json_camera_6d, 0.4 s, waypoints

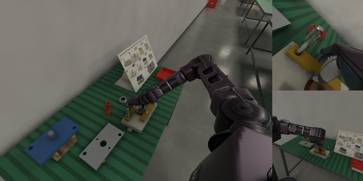R -21 123 810, -5 73 69, -88 -36 32, 24, tips 13 21 104, 20 58 105, 6 58 105, -8 34 52, -18 33 47. Base. Camera 1493, 5 -72 -69
{"arm": {"position": [-0.021, 0.123, 0.810], "rotation": [-0.481, 0.585, -0.653, -0.875, -0.363, 0.319], "gripper": 0.024, "thumb": [0.013, 0.021, 0.104], "index": [0.020, 0.058, 0.105], "middle": [0.006, 0.058, 0.105], "ring": [-0.008, 0.034, 0.052], "little": [-0.018, 0.033, 0.047]}, "base": [0.000, 0.000, 0.000]}

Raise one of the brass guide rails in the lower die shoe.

{"arm": {"position": [-0.020, 0.118, 0.805], "rotation": [-0.480, 0.585, -0.653, -0.876, -0.362, 0.319], "gripper": 0.010, "thumb": [0.015, 0.045, 0.096], "index": [0.018, 0.043, 0.101], "middle": [0.005, 0.046, 0.101], "ring": [-0.008, 0.034, 0.048], "little": [-0.017, 0.033, 0.044]}, "base": [0.000, 0.000, 0.000]}
